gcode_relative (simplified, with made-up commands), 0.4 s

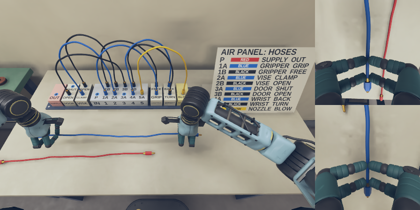R 383 -103 76, 0 0 -100, 100 -4 0, 0, tips 19 -8 109, 19 9 109, -19 10 109, -19 -9 109. L 378 407 75, 0 1 -100, -100 -6 0, 0, tips 19 8 109, 19 -8 109, -19 -9 109, -19 10 109. Base. Head 0 54. Camera 126 2 643, 58 0 -81, 0 -100 0

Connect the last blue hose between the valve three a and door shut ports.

T1 G91 G1 X-0.1 Y-0.4 Z0.0 A0.0 B0.0 C0.0 S0.0
T2 G91 G1 X0.0 Y-0.6 Z0.2 A0.0 B0.0 C0.0 S0.4
M100 (base) 1.1 4.0 -0.1
